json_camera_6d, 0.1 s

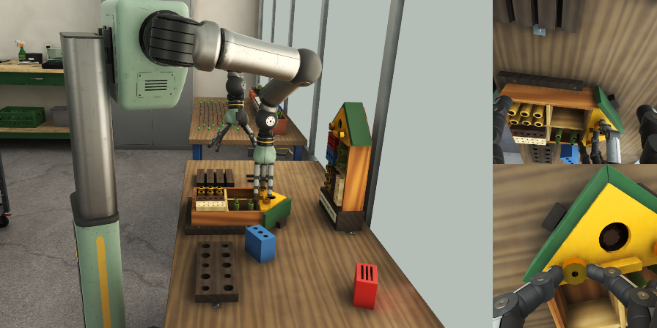R 58 74 1478, -4 96 28, -4 28 -96, 20, tips 0 -20 144, 23 87 140, 0 18 146, -23 85 143. L -37 -62 1604, 1 100 3, 99 -2 15, 126, tips 0 76 145, 23 -102 130, 0 -74 147, -23 -102 129. Base. Camera 659, 4 -94 -33
{"right": {"position": [0.058, 0.074, 1.478], "rotation": [0.998, 0.053, -0.030, -0.044, 0.280, -0.959], "gripper": 0.020, "thumb": [0.000, -0.020, 0.144], "index": [0.023, 0.087, 0.140], "middle": [0.000, 0.018, 0.146], "ring": [-0.023, 0.085, 0.143]}, "left": {"position": [-0.037, -0.062, 1.604], "rotation": [-0.153, -0.029, 0.988, 0.988, -0.018, 0.153], "gripper": 0.126, "thumb": [0.000, 0.076, 0.145], "index": [0.023, -0.102, 0.130], "middle": [0.000, -0.074, 0.147], "ring": [-0.023, -0.102, 0.129]}, "base": [0.000, 0.000, 0.000]}

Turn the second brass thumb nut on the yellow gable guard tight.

{"right": {"position": [0.057, 0.074, 1.478], "rotation": [0.847, 0.209, -0.489, -0.527, 0.212, -0.823], "gripper": 0.005, "thumb": [0.000, -0.013, 0.142], "index": [0.023, 0.080, 0.144], "middle": [0.000, 0.007, 0.142], "ring": [-0.023, 0.089, 0.139]}, "left": {"position": [-0.037, -0.062, 1.604], "rotation": [-0.153, -0.030, 0.988, 0.988, -0.018, 0.153], "gripper": 0.126, "thumb": [0.000, 0.076, 0.144], "index": [0.023, -0.102, 0.129], "middle": [0.000, -0.074, 0.146], "ring": [-0.023, -0.102, 0.129]}, "base": [0.000, 0.000, 0.000]}
